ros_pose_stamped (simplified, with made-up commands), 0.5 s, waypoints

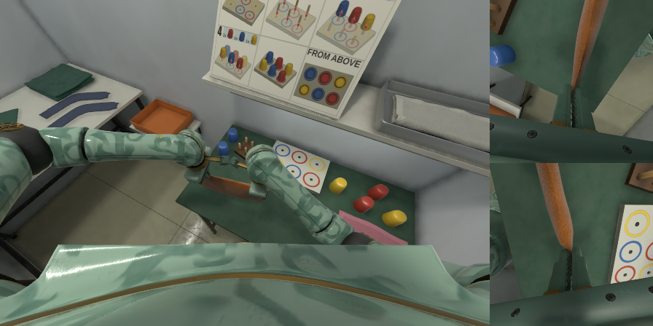R 343 -51 183, 15 -4 -99, 96 -24 16, 4. L 393 138 184, 17 -4 -98, -95 27 -17, 4. Base. Head 0 58. Camera 90 0 747, 53 0 -85, 0 -100 0
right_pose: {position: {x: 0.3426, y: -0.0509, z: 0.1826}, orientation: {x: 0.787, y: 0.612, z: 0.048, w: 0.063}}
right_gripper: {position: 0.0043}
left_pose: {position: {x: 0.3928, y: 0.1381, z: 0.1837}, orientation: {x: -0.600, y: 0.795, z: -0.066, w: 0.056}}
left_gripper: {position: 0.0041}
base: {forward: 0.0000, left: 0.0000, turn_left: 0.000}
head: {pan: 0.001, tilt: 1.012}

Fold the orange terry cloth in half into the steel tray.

right_pose: {position: {x: 0.3247, y: -0.0882, z: 0.2054}, orientation: {x: 0.737, y: 0.666, z: 0.075, w: 0.087}}
right_gripper: {position: 0.0018}
left_pose: {position: {x: 0.3465, y: 0.1075, z: 0.2066}, orientation: {x: -0.658, y: 0.743, z: -0.093, w: 0.079}}
left_gripper: {position: 0.0023}
